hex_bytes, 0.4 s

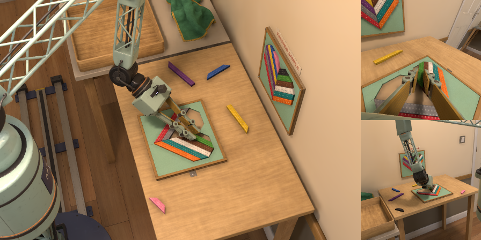R -6 1493 998, 70 60 -39, -48 0 -88, 19. Camera 2343, -3 82 58, 100 3 0

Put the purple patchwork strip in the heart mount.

80D8077FA800800800D1E
